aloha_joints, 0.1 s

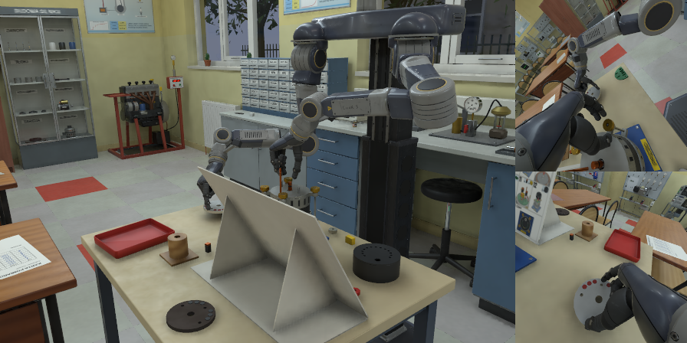R joints -7 10 35 84 34 -76 -35, 473 -225 867, -7 38 -92, 98 18 0, 54, tips 15 1 125, 16 93 126, 7 45 63, -10 43 56, -22 41 51. L joints 42 73 -104 110 78 -47 -15, 365 13 1001, 1 0 -100, -13 99 0, 33, tips 15 -23 124, 23 -71 125, 7 -71 125, -10 -40 66, -22 -39 60. Torso joints 699. Base. Camera 1138 953 1360, -55 -79 -28, -81 58 -3
[0.727, 1.270, -1.808, 1.915, 1.354, -0.828, -0.264, 0.34, 0.015, -0.023, 0.124, 0.023, -0.071, 0.125, 0.007, -0.071, 0.125, -0.010, -0.040, 0.066, -0.022, -0.039, 0.060, -0.119, 0.172, 0.616, 1.469, 0.593, -1.318, -0.614, 0.56, 0.015, 0.001, 0.125, 0.016, 0.093, 0.126, 0.007, 0.045, 0.063, -0.010, 0.043, 0.056, -0.022, 0.041, 0.051, 0.699, 0.000, 0.000, 0.000]

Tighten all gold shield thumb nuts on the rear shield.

[0.709, 1.246, -1.828, 1.895, 1.329, -0.818, -0.256, 0.34, 0.015, -0.023, 0.124, 0.023, -0.071, 0.125, 0.007, -0.071, 0.125, -0.010, -0.040, 0.066, -0.021, -0.039, 0.060, -0.119, 0.172, 0.616, 1.470, 0.592, -1.319, -0.613, 0.40, 0.016, 0.028, 0.124, 0.017, 0.065, 0.125, 0.007, 0.045, 0.063, -0.011, 0.043, 0.057, -0.021, 0.041, 0.051, 0.699, 0.000, 0.000, 0.000]
